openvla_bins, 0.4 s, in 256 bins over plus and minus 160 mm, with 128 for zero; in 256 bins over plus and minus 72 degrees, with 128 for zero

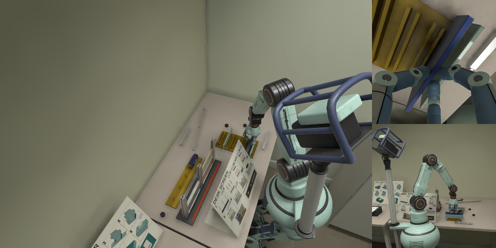R 416 108 1509, 8 69 72, 89 27 -36, 13, tips 0 -16 145, 12 7 144, -12 7 145. Base. Camera 1266, -8 -69 -72

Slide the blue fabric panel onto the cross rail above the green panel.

129 135 135 128 128 128 43 128 120 132 138 134 133 117 134 133 128 128 128
